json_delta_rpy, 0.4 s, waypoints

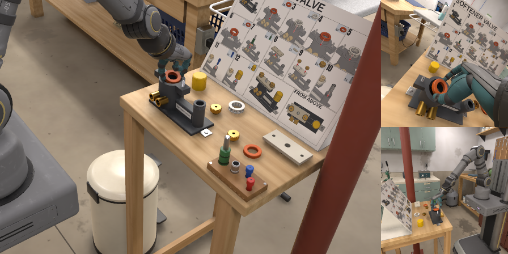R 526 84 92, 6 25 -97, 98 -22 0, 22, tips 13 16 104, 13 64 105, 5 37 53. Base. Camera -52 -610 644, 54 57 -62, 77 -64 7

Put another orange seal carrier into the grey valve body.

{"arm": {"position": {"x": 0.1, "y": 0.0, "z": -0.8}, "grip": 0.33, "thumb": {"thumb_x": 0.1, "thumb_y": -3.8, "thumb_z": 0.0}, "index": {"index_x": -0.2, "index_y": 4.1, "index_z": 0.2}, "middle": {"middle_x": 0.0, "middle_y": -0.7, "middle_z": 0.5}}}
